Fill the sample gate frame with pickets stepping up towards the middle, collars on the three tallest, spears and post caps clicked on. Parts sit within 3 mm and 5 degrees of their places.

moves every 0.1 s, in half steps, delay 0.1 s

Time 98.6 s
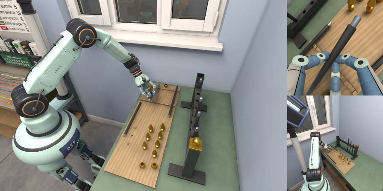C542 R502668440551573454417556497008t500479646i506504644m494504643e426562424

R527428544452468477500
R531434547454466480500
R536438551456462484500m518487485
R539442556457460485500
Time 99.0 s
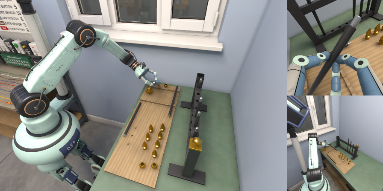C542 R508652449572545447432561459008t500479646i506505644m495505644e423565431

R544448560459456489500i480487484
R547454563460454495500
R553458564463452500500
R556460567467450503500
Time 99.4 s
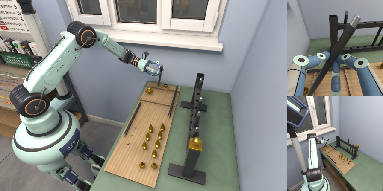C542 R518640462589525462455547424007t500479646i506505644m495505643e422567434

R557454560471454505500
R554444543473462506500
R550436506479476503500
R542426465487492498500
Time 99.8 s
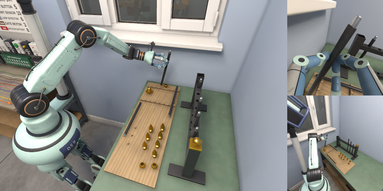C542 R530630476597522487482525405007t500479646i506505644m495505643e424564430

R537422428493506495500
R533422408497514495500
R531424397494518494500
R530426391489520493500
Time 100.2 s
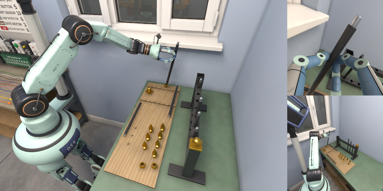C542 R539613462597519484481519404007t500479646i506505644m495505643e424556421

R528430392484520493500
R527430390482520492500
R525430389482520492500
R522430389484520493500
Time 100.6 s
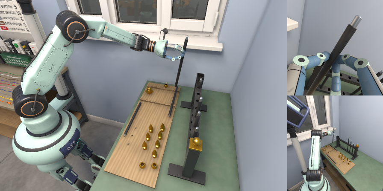C542 R545597438594511469468510406007t500479646i506505644m495505643e424550411

R519430388490518494500
R519430388497518495500
R518430386501516493500
R518434386501516493500
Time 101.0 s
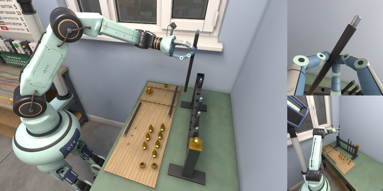C542 R550582413589504455455504411007t500479646i506505644m495505643e423546401

R516448390498514497500
R512466399496512498500
R508494422495508499500
R505520449496506500500
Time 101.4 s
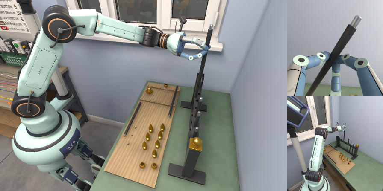C542 R553570388584500446446505416007t500479646i506505644m495505643e423542392

R504530475
R501526490
R499516498
hold
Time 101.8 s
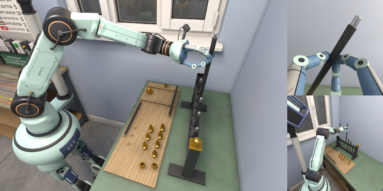C542 R554575381583499444444503417007t500479646i505505644m495505643e425544390

hold
R501500502
hold
R500502500
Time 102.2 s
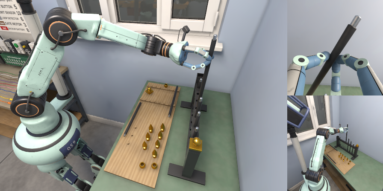C542 R554576381583499444444503417007t500479646i505505644m495505643e425544390

R499506498501500502500
R499508498
R499508498
R500510500
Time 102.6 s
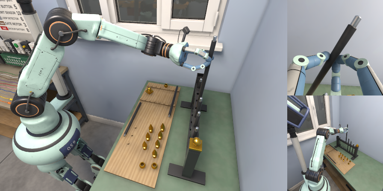C542 R554577381583500444444503417007t500479646i506505644m495505643e425544390

R500510500
R500510500
R500508500
R500506500
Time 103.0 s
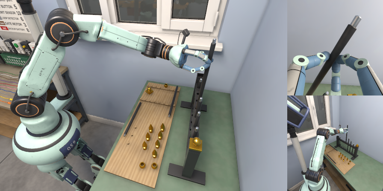C542 R554580381583500444444503417007t500479646i506505644m495505643e426545391

hold
hold
hold
R500516500
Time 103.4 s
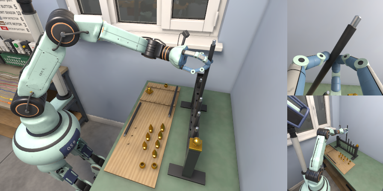C542 R554581381583500444444503417007t500479646i506505644m495505643e426545391

R500534500
R500558500
R500578500
R500588500
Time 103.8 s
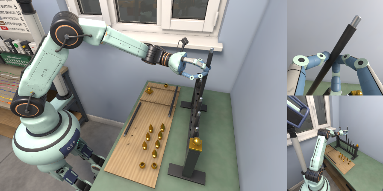C542 R554590381583500444444503417007t500479646i506505644m495505643e429547391

R500590500
R500586500
R500586500
R500574500
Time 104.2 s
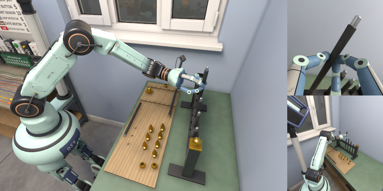C542 R554610381583500444444503417007t500479646i506505644m495505643e436555393

R500558500
R497538499
R497522499
R500510500
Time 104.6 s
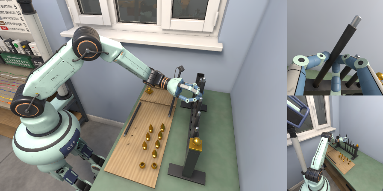C542 R554621381583500444444503417007t500479646i505505644m495505643e441562395

hold
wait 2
R500500500
R500504500
R502508499
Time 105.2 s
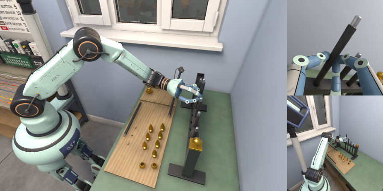C542 R554622381583500444444503417007t500479646i505505644m495505643e441562395

R502510499
R500510500
R498510501
R498510501
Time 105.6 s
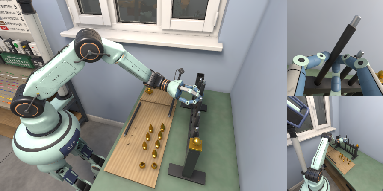C542 R554624381583500444444503417007t500479646i506505644m495505643e442564395

R500508500
R500508500
R500510500
R500510500
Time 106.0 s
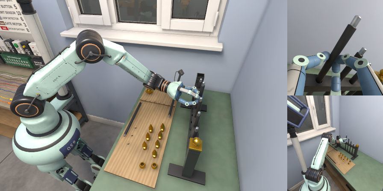C542 R554626381583500444444503417007t500479646i506505644m495505643e443565395

R500508500
R500506500
hold
hold
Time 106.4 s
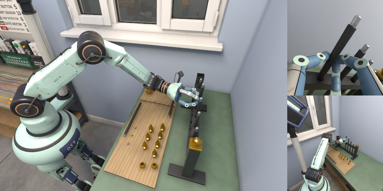C542 R554628381583500444444503417007t500479646i506505644m495505643e443566396

hold
R501500502t500511495i490493493m510493493
R502500503t500501500i499500500m501500500
Rt500498500i502501500m498501500
Rt500496500i503502500m496501500
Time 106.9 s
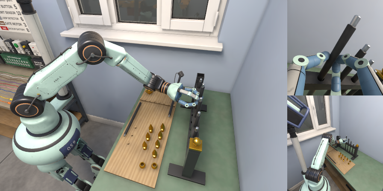C542 R554628381583500444444503417009t500479647i506506644m495506644e444567396

R501500502t500496499i503501499m496501499
Rt500497500
Rt500501500i502500500m498500500
Rt500504500i502500500
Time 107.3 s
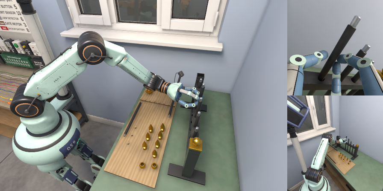C542 R554628381583500444444503417017t500475646i509508644m491508643e444567396

Rm499499501
Rt500502500
R498500501i501499500
R492498507i500499500
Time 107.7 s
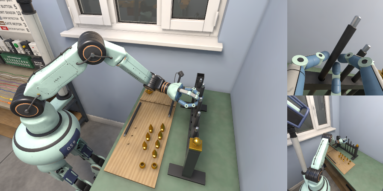C542 R554628381583500444444503417016t500478646i511508644m490509644e444567396

R482494513m499498500
R465490524501502502500m500498499
R454488536505504501500i505503501m495502500
R452498541516514504500i507503502m493503501
